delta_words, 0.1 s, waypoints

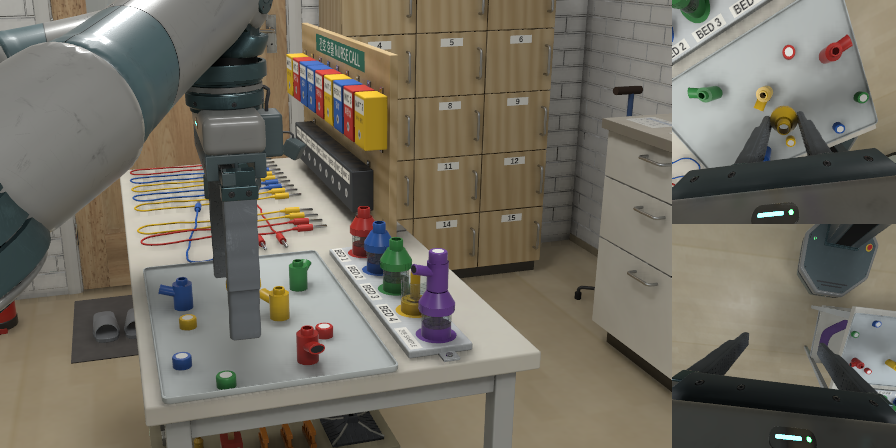R -93 289 693, 0 100 0, -23 0 97, 128. L -142 458 1150, 0 100 0, -6 0 -100, 49. Base. Camera 540, 0 31 95, 100 1 0

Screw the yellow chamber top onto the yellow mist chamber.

R right 1 L right 48 up 13 away 7 ccw 24 close 10 B500500500
